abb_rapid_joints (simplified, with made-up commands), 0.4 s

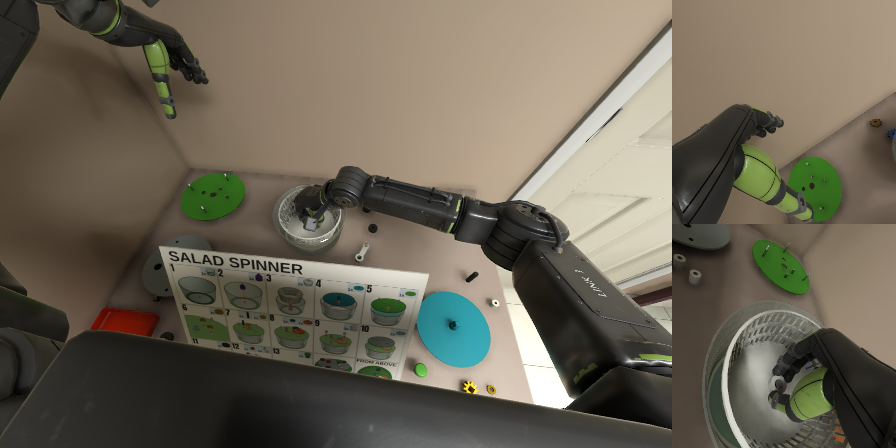R joints 65 8 -87 84 55 -50 18, 459 137 56, 0 2 -100, 48 88 2, 17, tips 15 29 124, 24 61 125, 6 60 125, -11 43 56, -22 42 51. L joints 86 67 -55 103 74 -89 32, 502 354 365, 1 0 -100, -100 0 -1, 96, tips 15 12 123, 21 -106 124, 4 -106 125, -13 -107 122, -28 -104 102. Torso joints 452. Base. Head 9 56. Camera 94 13 609, 55 8 -83, 15 -99 0
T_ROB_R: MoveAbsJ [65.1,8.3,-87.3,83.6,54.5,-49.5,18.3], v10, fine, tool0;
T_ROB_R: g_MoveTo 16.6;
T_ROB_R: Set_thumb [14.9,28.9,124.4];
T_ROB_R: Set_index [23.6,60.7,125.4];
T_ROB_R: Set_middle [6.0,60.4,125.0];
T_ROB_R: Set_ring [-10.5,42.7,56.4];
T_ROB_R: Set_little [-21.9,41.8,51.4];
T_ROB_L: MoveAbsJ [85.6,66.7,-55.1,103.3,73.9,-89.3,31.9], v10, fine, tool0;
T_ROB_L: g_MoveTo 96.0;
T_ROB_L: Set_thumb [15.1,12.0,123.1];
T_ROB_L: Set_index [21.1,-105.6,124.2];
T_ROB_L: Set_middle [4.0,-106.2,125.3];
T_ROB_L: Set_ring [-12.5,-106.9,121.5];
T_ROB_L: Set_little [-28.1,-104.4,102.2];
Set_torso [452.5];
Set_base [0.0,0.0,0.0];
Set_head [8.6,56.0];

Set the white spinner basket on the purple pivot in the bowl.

T_ROB_R: MoveAbsJ [63.8,7.9,-87.8,82.0,53.7,-48.2,17.6], v40, fine, tool0;
T_ROB_R: g_MoveTo 1.7;
T_ROB_R: Set_thumb [15.8,37.1,122.4];
T_ROB_R: Set_index [22.7,55.8,123.8];
T_ROB_R: Set_middle [5.9,57.7,124.0];
T_ROB_R: Set_ring [-10.7,42.9,56.2];
T_ROB_R: Set_little [-21.5,41.5,51.6];
Set_base [-0.1,-0.1,0.0];
